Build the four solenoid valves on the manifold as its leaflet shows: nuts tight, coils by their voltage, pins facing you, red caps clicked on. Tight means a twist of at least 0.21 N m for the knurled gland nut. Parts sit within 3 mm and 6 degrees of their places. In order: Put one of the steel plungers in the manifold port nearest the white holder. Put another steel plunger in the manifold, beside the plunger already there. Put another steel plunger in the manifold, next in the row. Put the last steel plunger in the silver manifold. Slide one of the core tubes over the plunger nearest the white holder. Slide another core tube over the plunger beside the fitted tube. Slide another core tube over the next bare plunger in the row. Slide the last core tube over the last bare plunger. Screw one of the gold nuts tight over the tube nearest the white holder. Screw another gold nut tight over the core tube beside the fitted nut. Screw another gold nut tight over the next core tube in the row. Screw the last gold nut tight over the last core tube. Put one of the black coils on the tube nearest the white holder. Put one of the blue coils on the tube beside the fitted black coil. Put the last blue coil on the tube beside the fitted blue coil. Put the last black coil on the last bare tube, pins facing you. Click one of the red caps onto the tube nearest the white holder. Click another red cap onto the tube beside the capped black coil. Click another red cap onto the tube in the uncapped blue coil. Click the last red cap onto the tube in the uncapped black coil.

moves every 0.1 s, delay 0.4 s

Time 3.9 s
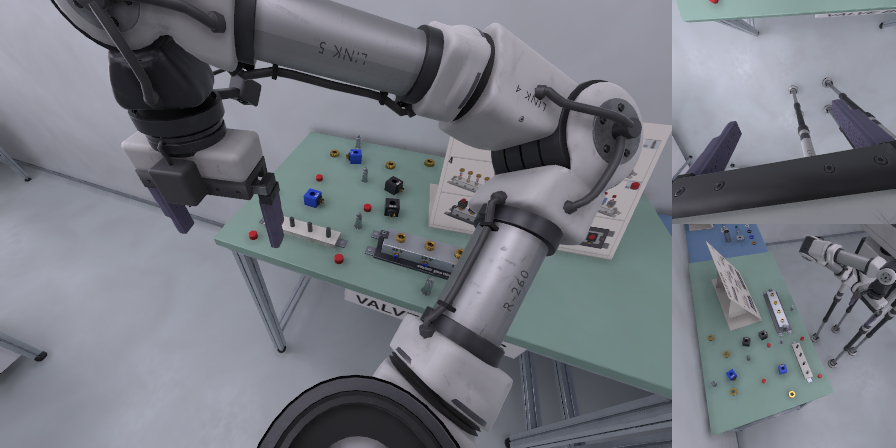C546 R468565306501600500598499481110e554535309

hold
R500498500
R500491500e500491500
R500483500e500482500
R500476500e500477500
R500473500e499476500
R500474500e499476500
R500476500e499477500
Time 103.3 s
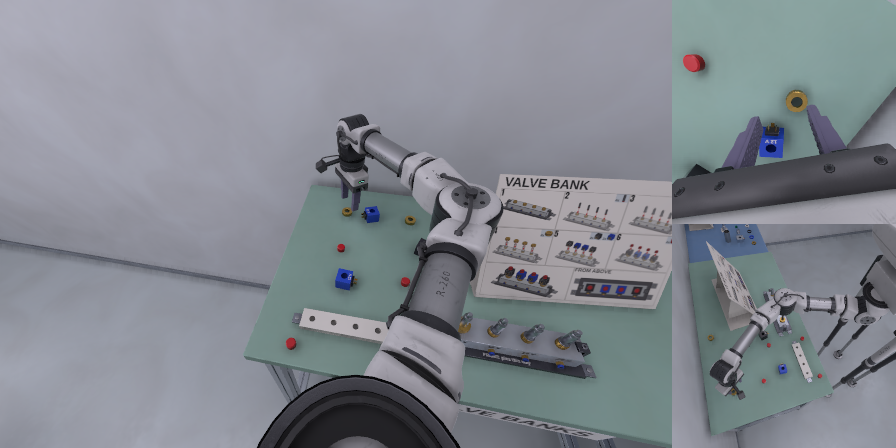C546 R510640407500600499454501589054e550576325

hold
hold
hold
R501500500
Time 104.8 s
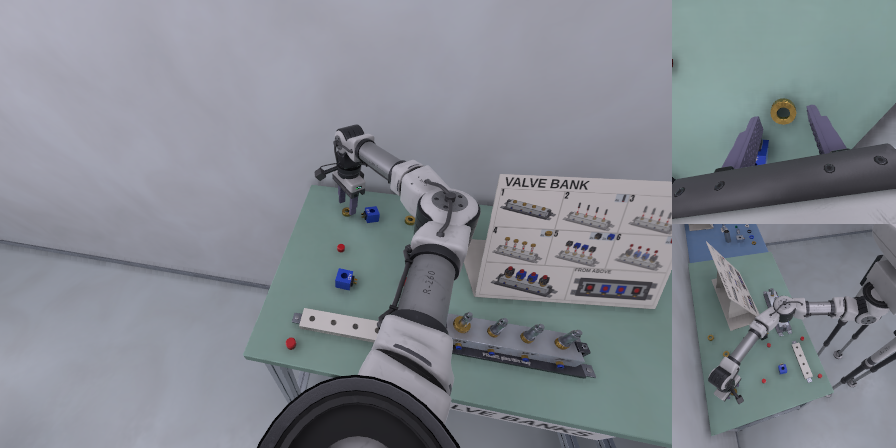C546 R509650410500600499451501587054e545582328

hold
hold
hold
hold
hold
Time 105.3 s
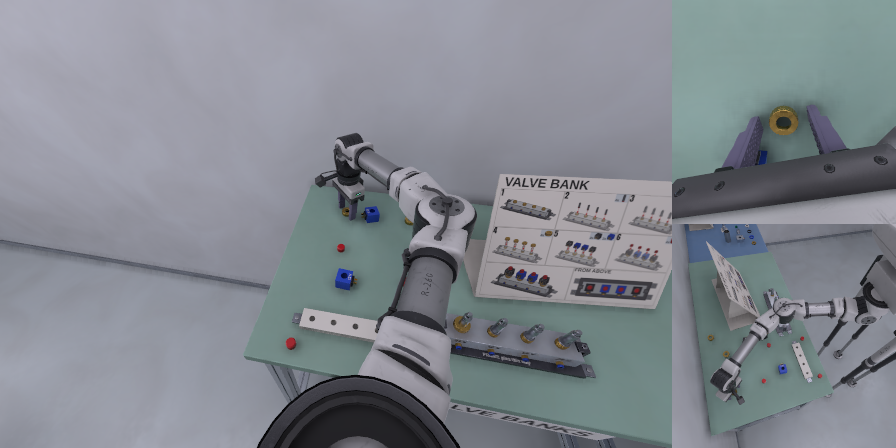C546 R509654410500600499451500587054e545584328

hold
hold
R501483493501492500500
R503466484501482500500
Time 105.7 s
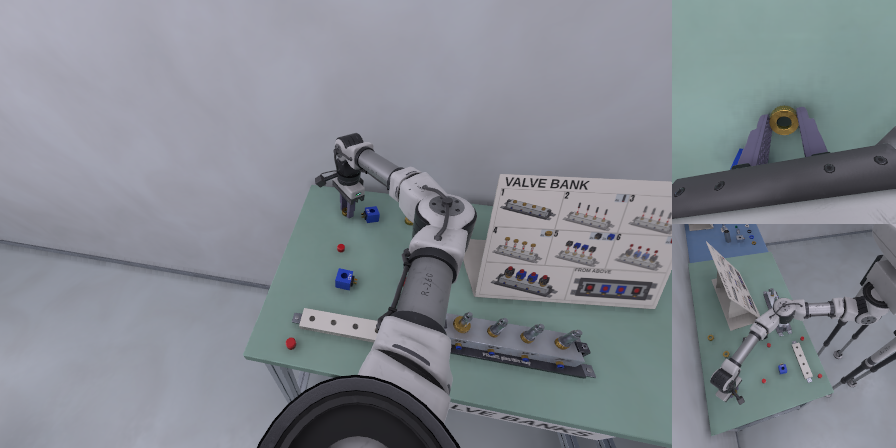C546 R509654410500600499451500587031e545584328

R508458471500467500500
R513462460499454501500
R521471455499448501500e542487468
R529479454500447501500e543494463
R536485453500447500500
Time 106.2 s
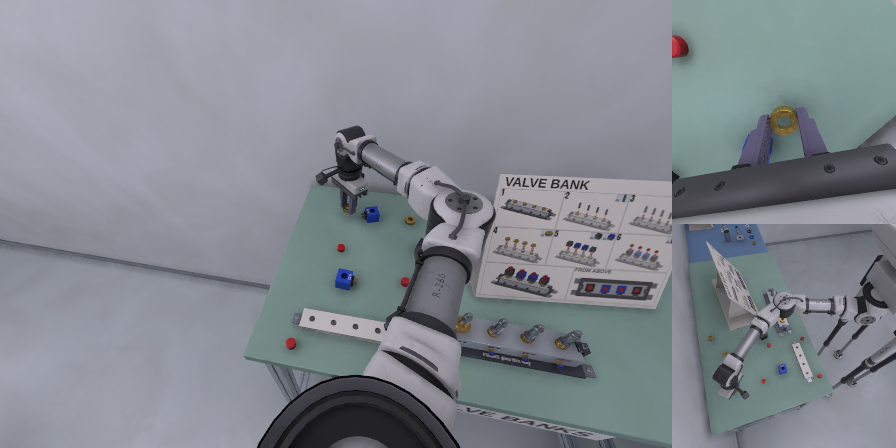C546 R510645405500600501436500577031e549580326

R540488452499447500500
R541488451499448500500
R541487450499448501500
R541487450500448501500
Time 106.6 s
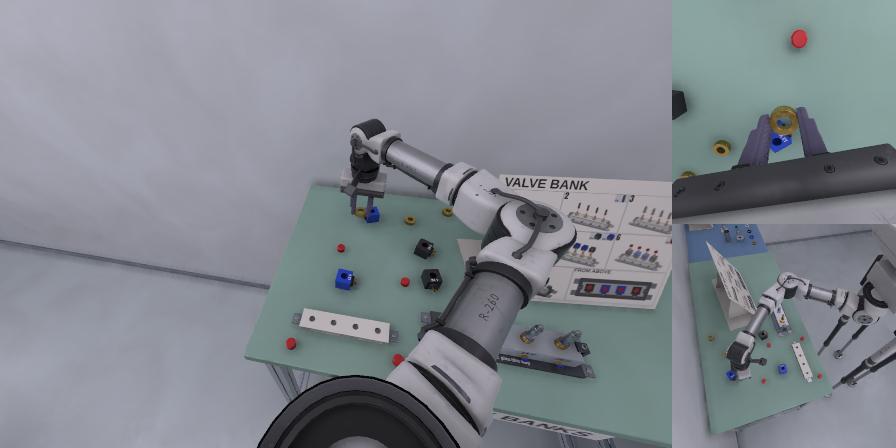C546 R519634386500600501401500512031e566574313

R540487450500449500500
R540488450499449500500
R541488450499448500500e517505440
R542489450499448500500
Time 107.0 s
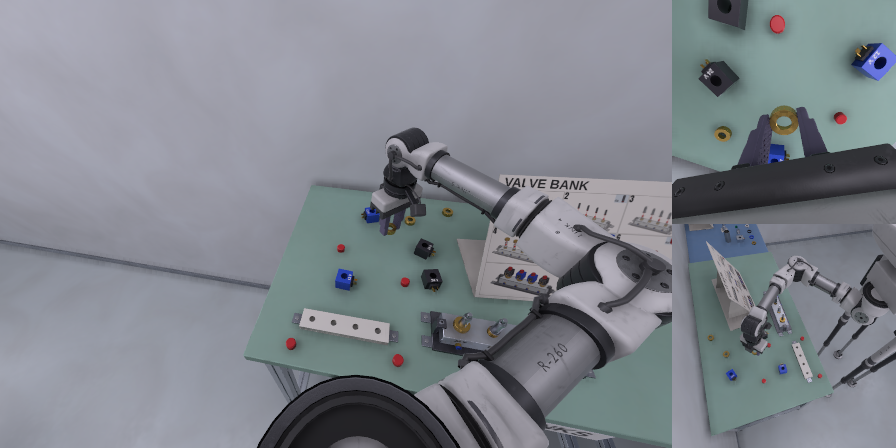C546 R537629366500600500420500440031e582571292

R543490451500449500500
R543491451499449500500
R542493450499450500500
R541500450499452500500
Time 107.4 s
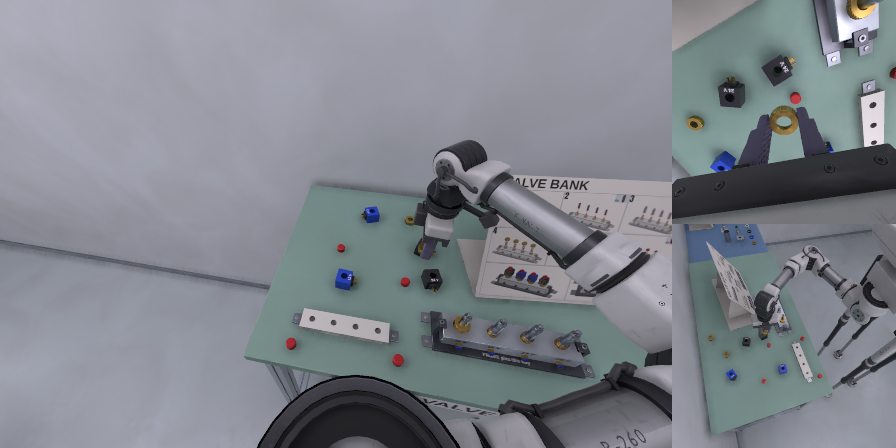C546 R553624345500600501482501402031e592571266

R538508452500455500500e490500443
R531514460500465500500e489499452
R522515471500476500500e491505468
R511510485499487500500
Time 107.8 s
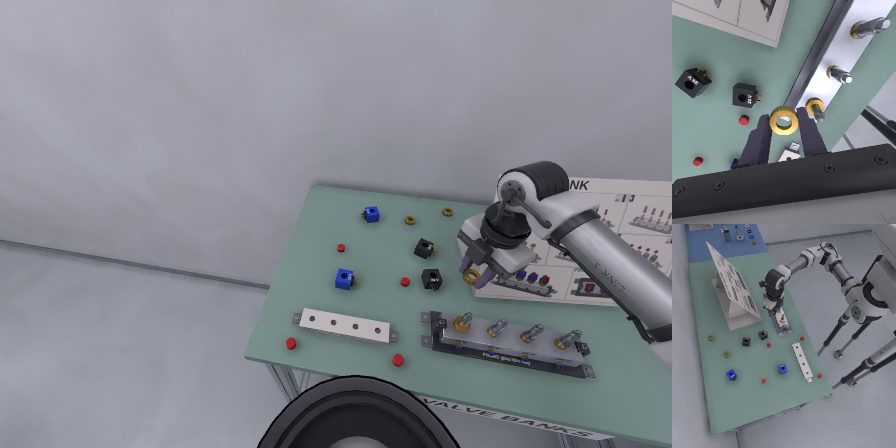C546 R571621324500600500553500415031e594574240

hold
hold
R500500500
R500501500
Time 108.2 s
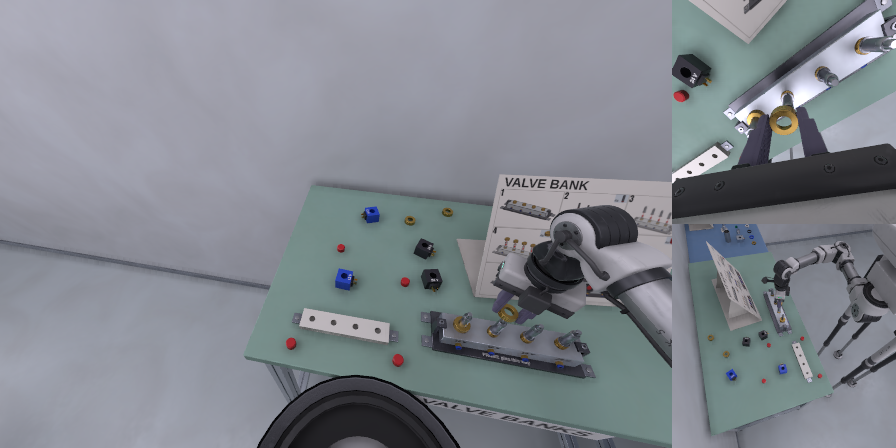C546 R583627309500600500585500448031e590577220

R500508500
R500516501
R500520500
R500518500
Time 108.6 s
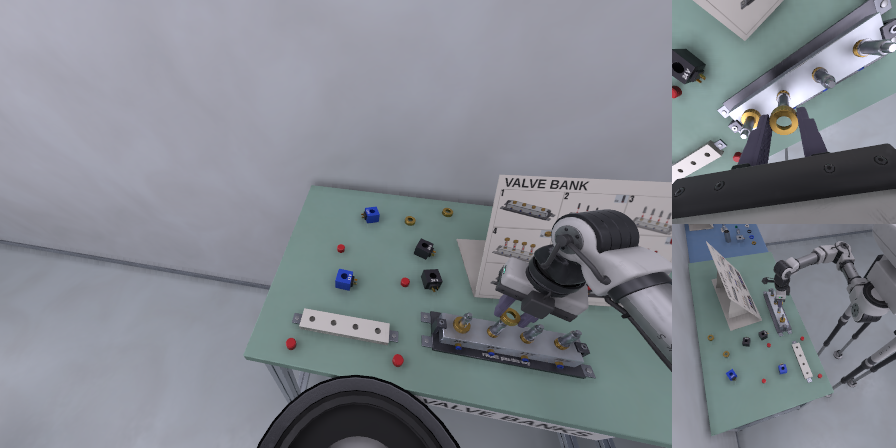C546 R583627308500600499586500449031e589577219

R500511500
hold
hold
hold
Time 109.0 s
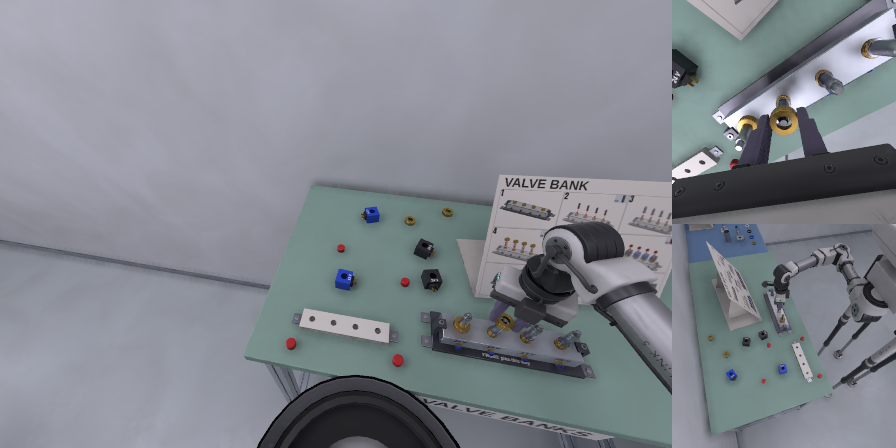C546 R583633308500600499586500449031e589580219

hold
R500505500500487500500
R500511500500475500500
R500513500500470500500
R500513500501473500500
R500511500501483500500
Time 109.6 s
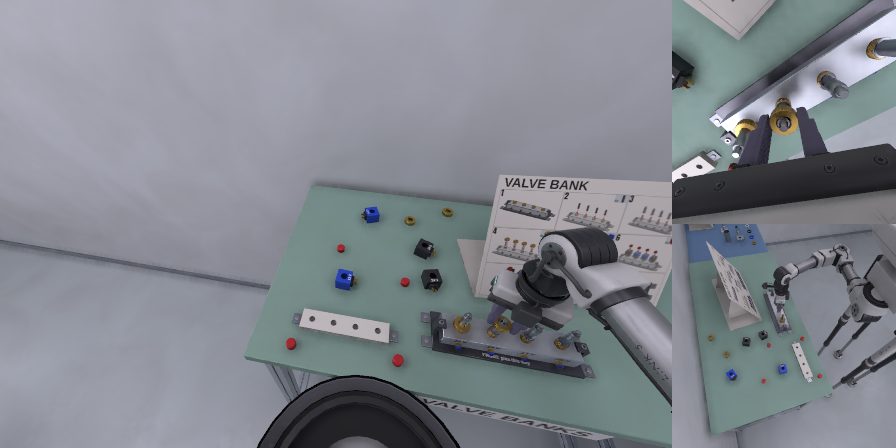C546 R583635309500600499586500449031e589581219

R500509500500498500500
R500505500500524500500
R501502500500547500500e500505501
R501501500500558499500
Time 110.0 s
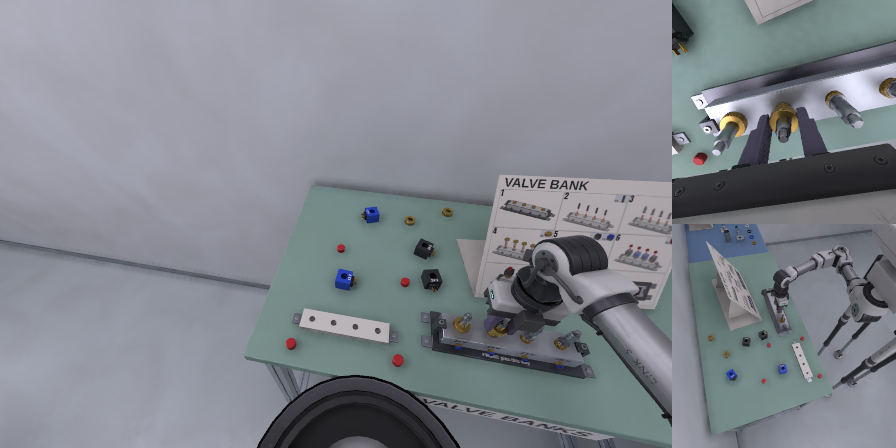C546 R583640309500600500599500485031e589583218

R501501500499561500500e500506501
R501501500499561500500
R501501500500561499500
R501501500500561499500e499507500
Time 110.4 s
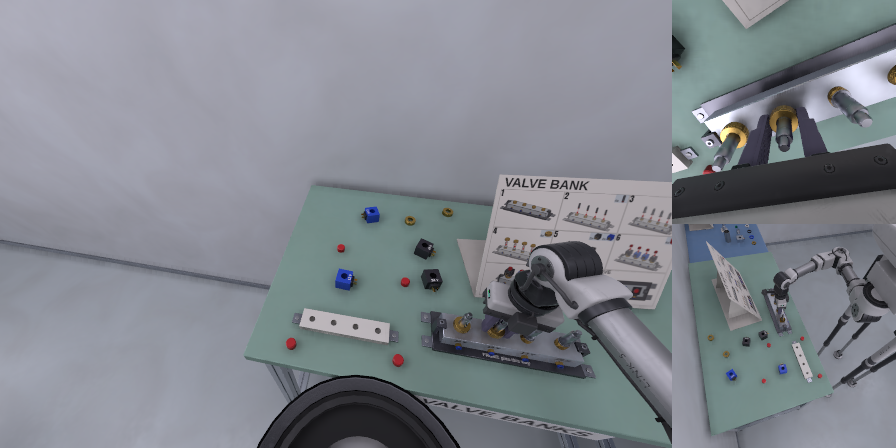C546 R583642309500600500591500458031e589584218

R500501500500561500500
R500501500500561500500
R501501500499561500500
R501501500500560500500
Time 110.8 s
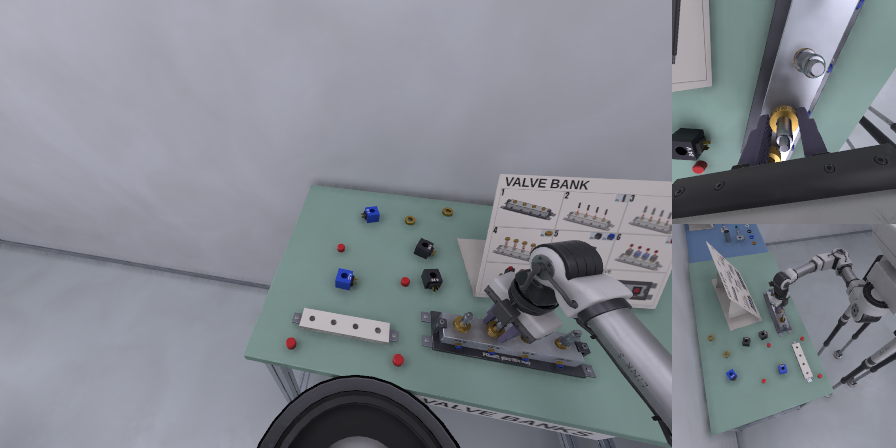C546 R583642309500600500525500403031e589586219

R501501500500560500500e499509501
R501501500500560500500
R501501501500561500500
R501501500500561500500
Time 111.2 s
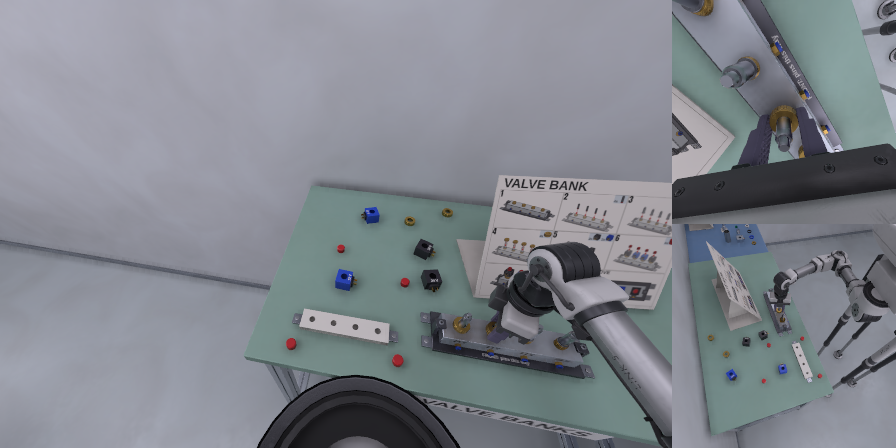C546 R583643309500600500440500420031e589589219

R501501500500561500500
R501501500499560500500e500508502
R501501500499560500500
R501501500500561500500e500498500
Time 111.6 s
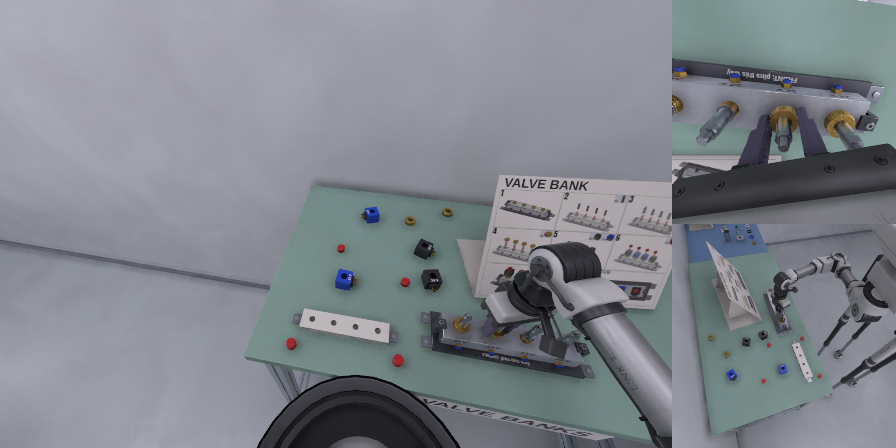C546 R583643309500600500400500495031e589592219

R502501500500561499500e501490499
R502501500500560499500
R502501500500560500500
R501501500499561500500
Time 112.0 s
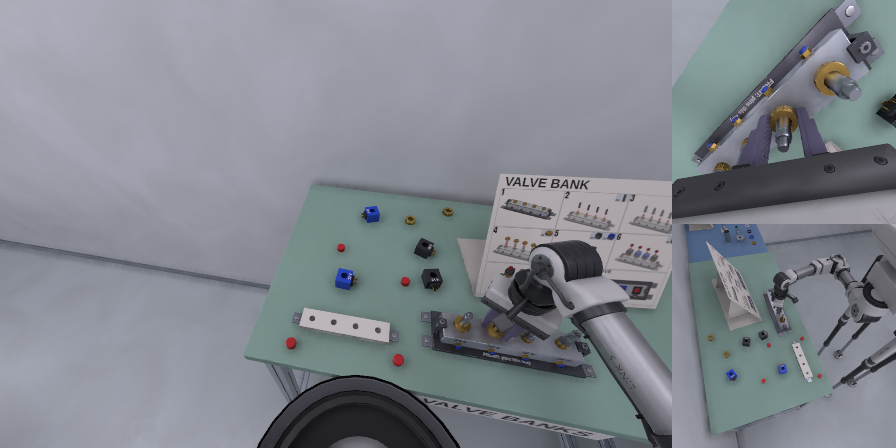C546 R583642309500600500433500574031e588594219

R501501500499561499500
R501501499499561499500e499509501
R501501499500556500500
R501501499500536500500
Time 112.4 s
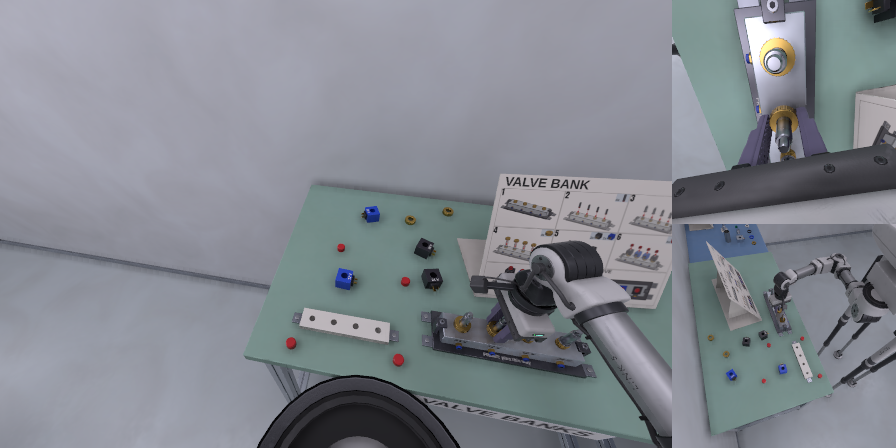C546 R583642309500600500515500599031e588592219

hold
hold
hold
R501501499499500500510
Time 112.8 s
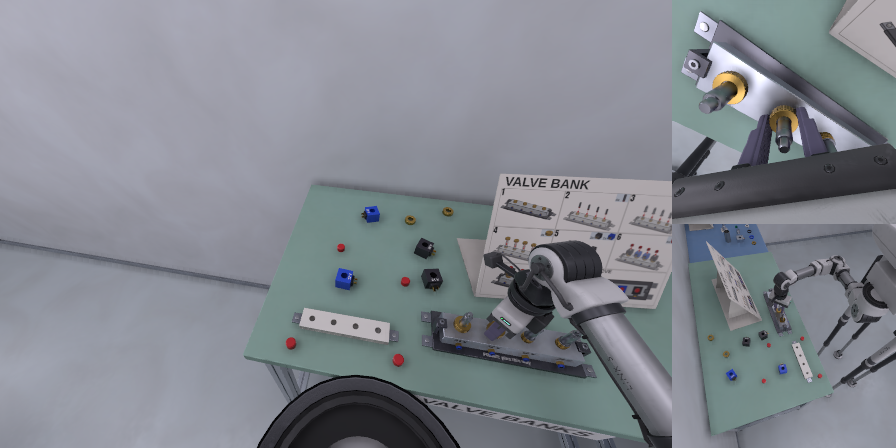C546 R583642309500600500585500552031e588596219

R501501499499500500509
hold
hold
R500499500500487500500
R500498501500464500500
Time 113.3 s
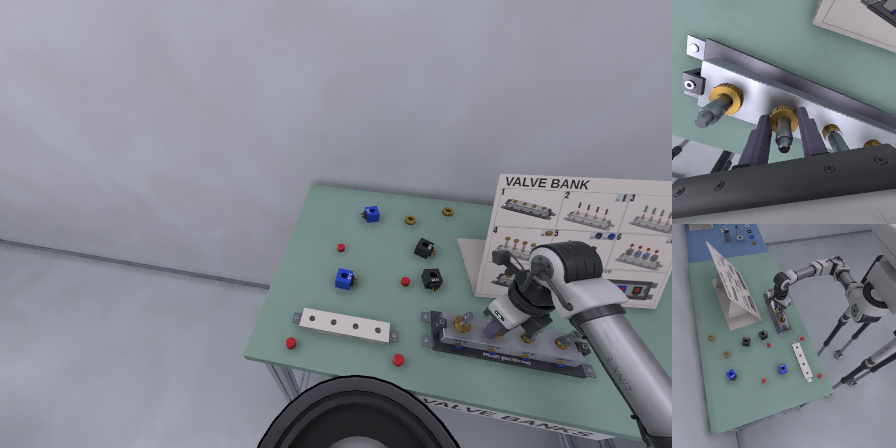C546 R583642309500600500591500542031e588596219

R500499501500447500500
R500500500500442500500
R500500500500442500500e500496499
R500499500500442501500
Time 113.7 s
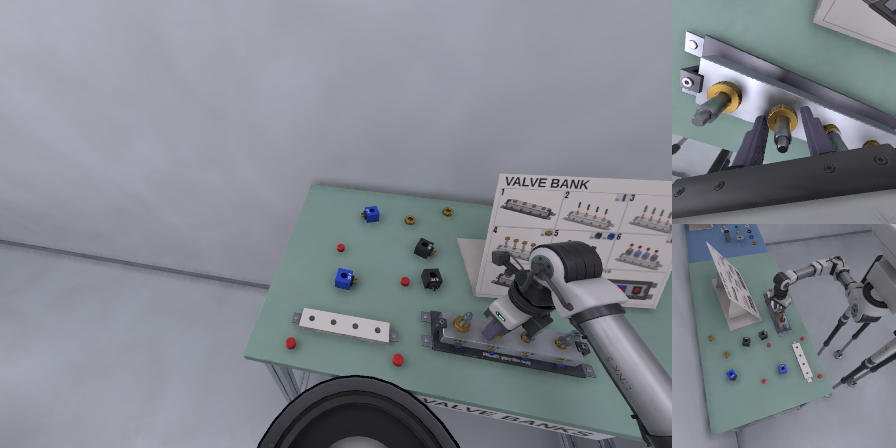C546 R583642309500600500588500547040e588595219

R500500500500442501500
R500500500501442500500
R500500500501441500500
R500500500500441500500e501495501
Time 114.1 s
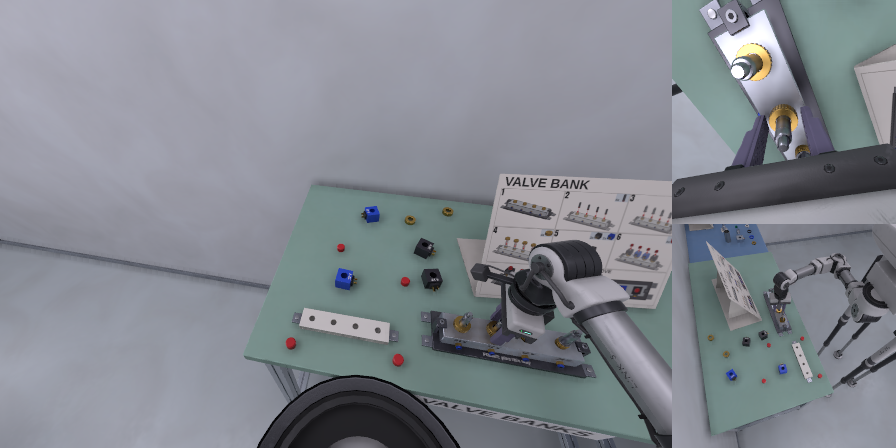C546 R583642309500600500527500596040e588592219

R500500500500442500500
R500499500500442500500
R500499500500442500500e500497498
R500500500500442500500
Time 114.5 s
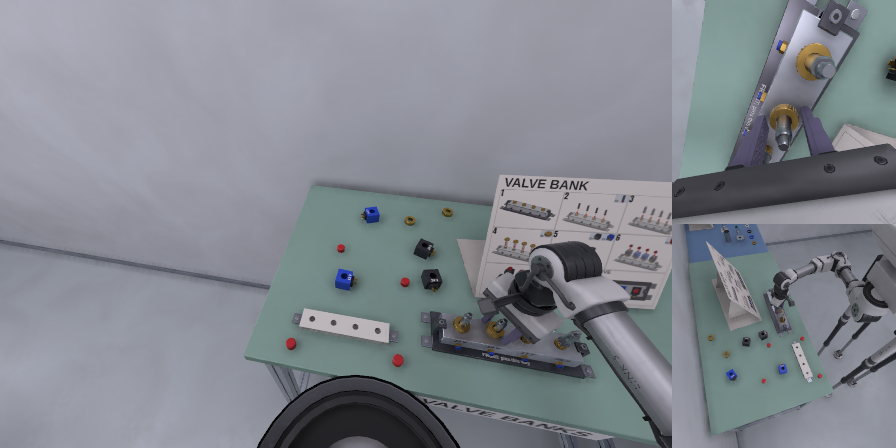C546 R583643309500600500445500583040e589590219

R500501500500442501500
R500500500500441501500
R500500500500441500500e500498500
R500500500501442500500
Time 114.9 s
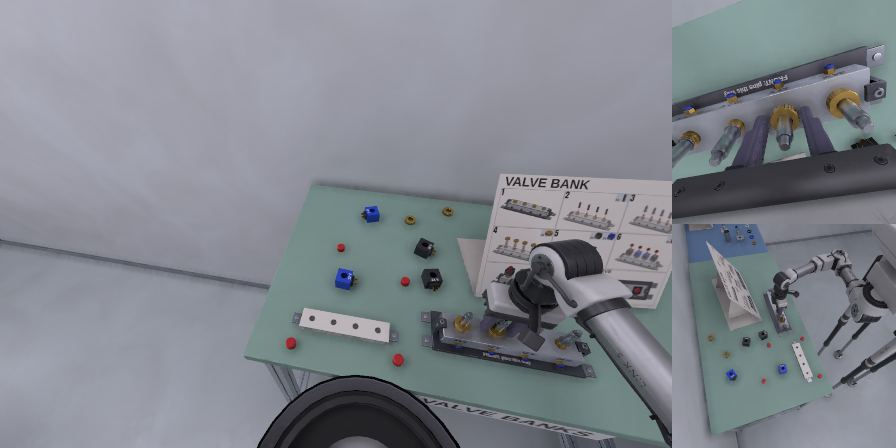C546 R583642309500600500401500513040e589587219

R500500500500442500500
R500500500500442500500
R500500500500442500500e500499499
R500500500500442500500
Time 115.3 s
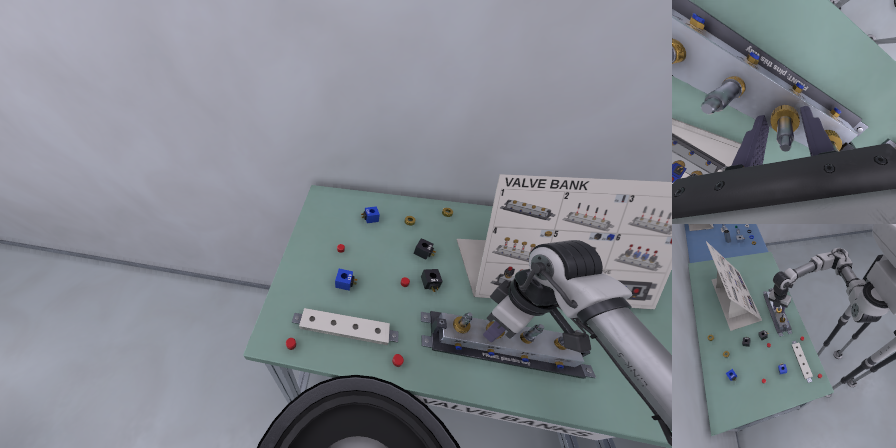C546 R583642309500600500426500433040e589586219

R500500500500454500480
R500500500500477500500
hold
hold
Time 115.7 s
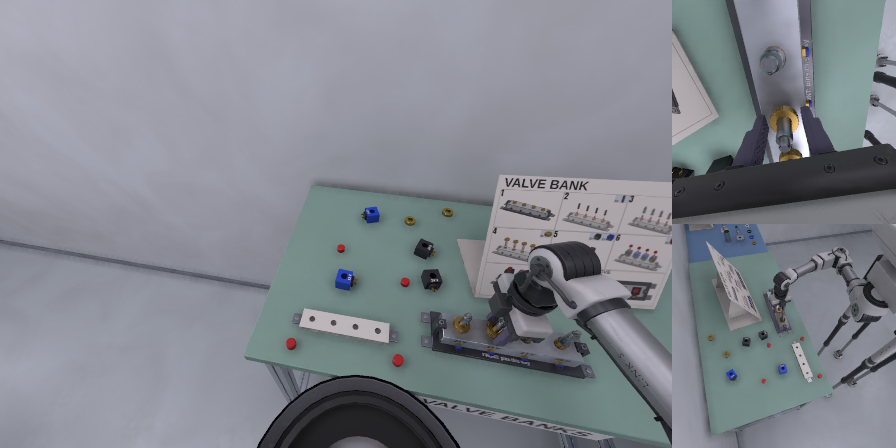C546 R583643309500600500501500400040e589584218

R500500500500500500500
hold
R500500500500513500500
R500500500500536500500
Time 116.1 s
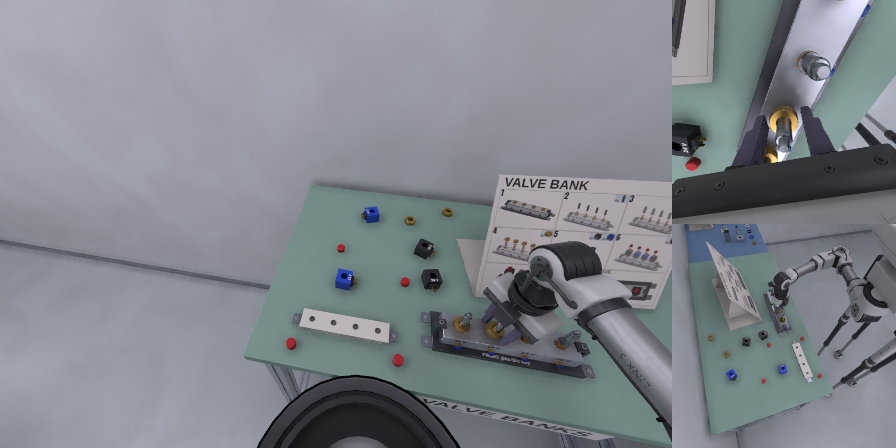C546 R583642309500600500542500409038e589584218

R500500500500552500500
R500500500500557500500e500505502
R500500500500558500500
R500500500500559500500
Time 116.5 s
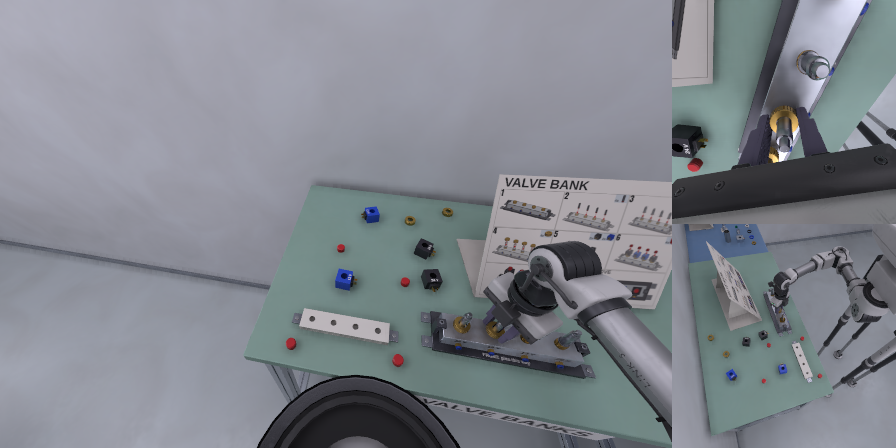C546 R583642309500600500535500407031e589584218

R500500500500559500500e500504502
R500500501500559500500
R500500501500559500500
R501500501500558500500e499507500
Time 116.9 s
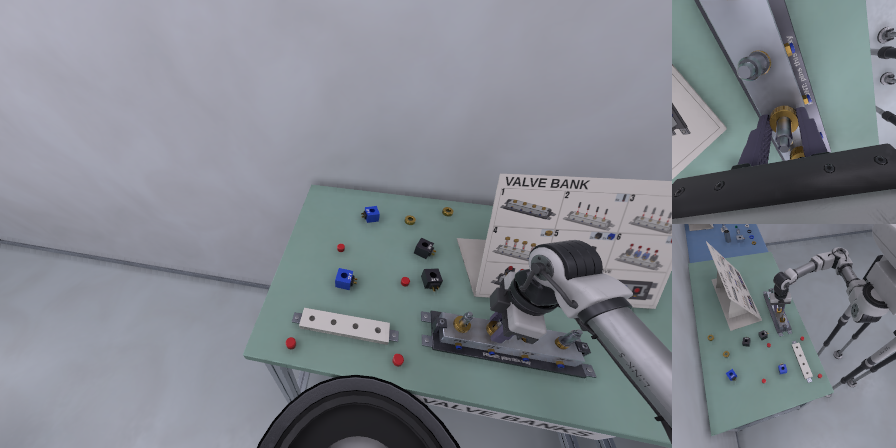C546 R583642309500600500458500409031e589584218

R501500501500558500500
R501500501500559500500
R501500501500559500500
R501500501500559500500
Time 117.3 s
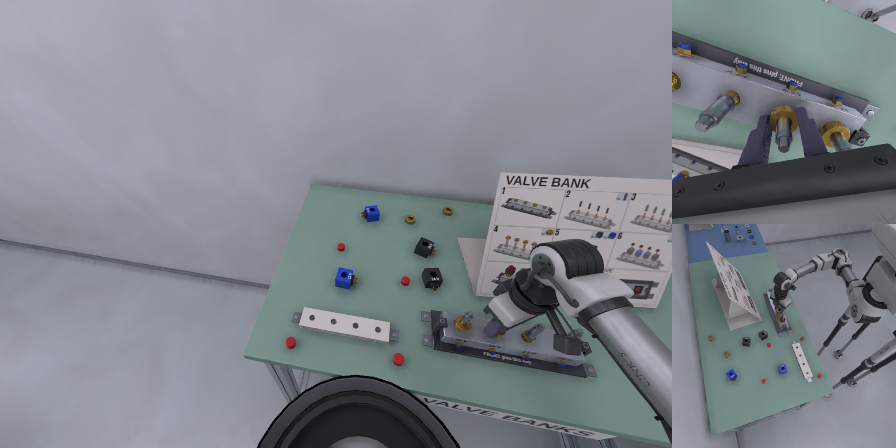C546 R583641308500600500404500473031e589585219

R501500501500559499500
R502500501500558499500e500508501
R502500500500558499500
R502500500500559499500
